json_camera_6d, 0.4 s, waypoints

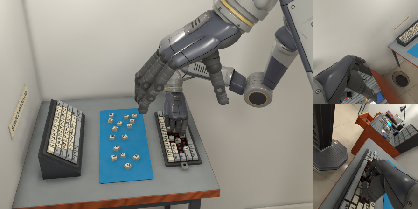R 79 90 1251, 0 81 58, 12 58 -81, 10, tips 17 29 106, 18 65 108, 7 43 75, -10 40 66, -21 39 59. L 40 -10 544, 0 85 52, 100 -1 1, 96, tips 15 12 123, 21 -106 124, 4 -106 125, -12 -107 122, -28 -104 102. Base. Camera 750, 0 -85 -52
{"right": {"position": [0.079, 0.090, 1.251], "rotation": [0.993, -0.067, 0.100, 0.120, 0.580, -0.805], "gripper": 0.010, "thumb": [0.017, 0.029, 0.106], "index": [0.018, 0.065, 0.108], "middle": [0.007, 0.043, 0.075], "ring": [-0.010, 0.040, 0.066], "little": [-0.021, 0.039, 0.059]}, "left": {"position": [0.040, -0.010, 0.544], "rotation": [-0.009, -0.522, 0.853, 1.000, -0.007, 0.006], "gripper": 0.096, "thumb": [0.015, 0.012, 0.123], "index": [0.021, -0.106, 0.124], "middle": [0.004, -0.106, 0.125], "ring": [-0.012, -0.107, 0.122], "little": [-0.028, -0.104, 0.102]}, "base": [0.000, 0.000, 0.000]}

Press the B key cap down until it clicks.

{"right": {"position": [0.078, 0.100, 1.258], "rotation": [0.993, -0.068, 0.100, 0.121, 0.581, -0.805], "gripper": 0.010, "thumb": [0.017, 0.029, 0.106], "index": [0.017, 0.065, 0.108], "middle": [0.007, 0.044, 0.075], "ring": [-0.010, 0.040, 0.066], "little": [-0.021, 0.039, 0.060]}, "left": {"position": [0.040, -0.010, 0.544], "rotation": [-0.009, -0.522, 0.853, 1.000, -0.008, 0.005], "gripper": 0.096, "thumb": [0.015, 0.012, 0.123], "index": [0.021, -0.106, 0.124], "middle": [0.004, -0.106, 0.125], "ring": [-0.013, -0.107, 0.122], "little": [-0.028, -0.104, 0.102]}, "base": [0.000, 0.000, 0.000]}
